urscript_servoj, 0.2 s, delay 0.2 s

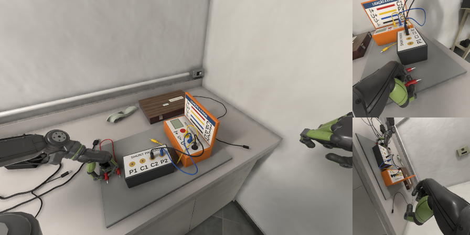R joints 47 47 2 132 -90 94 160, 386 -197 1191, 48 12 -87, 26 93 27, 14, tips 17 27 106, 17 68 108, 6 44 74, -10 40 66, -21 39 60. L joints 70 99 -99 107 135 -51 -54, 279 377 910, -29 -30 -91, -74 67 1, 2, tips 17 -33 107, 18 -58 108, 6 -43 74, -10 -40 66, -22 -39 60. Torso joints 458. Base. Camera 102 29 1439, 74 26 -63, 33 -94 0
servoj([0.8171, 0.8144, 0.0280, 2.2961, -1.5659, 1.6346, 2.8008]) # right
rq_move(218) # right
set_thumb([0.017, 0.027, 0.106]) # right
set_index([0.017, 0.068, 0.108]) # right
set_middle([0.006, 0.044, 0.074]) # right
set_ring([-0.010, 0.040, 0.066]) # right
set_little([-0.021, 0.039, 0.060]) # right
servoj([1.2209, 1.7349, -1.7291, 1.8689, 2.3573, -0.8933, -0.9490]) # left
rq_move(250) # left
set_thumb([0.017, -0.033, 0.107]) # left
set_index([0.018, -0.058, 0.108]) # left
set_middle([0.006, -0.043, 0.074]) # left
set_ring([-0.010, -0.040, 0.066]) # left
set_little([-0.022, -0.039, 0.060]) # left
set_torso([0.458])
set_base([0.000, 0.000, 0.0000])

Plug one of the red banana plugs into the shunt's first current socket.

set_thumb([0.017, 0.026, 0.107]) # right
set_index([0.017, 0.067, 0.107]) # right
set_middle([0.006, 0.044, 0.073]) # right
set_ring([-0.010, 0.040, 0.065]) # right
rq_move(255) # left
set_thumb([0.019, -0.041, 0.102]) # left
set_index([0.020, -0.050, 0.103]) # left
set_middle([0.006, -0.043, 0.070]) # left
set_ring([-0.010, -0.040, 0.062]) # left
set_little([-0.020, -0.039, 0.056]) # left
set_base([0.000, 0.000, 0.0004])
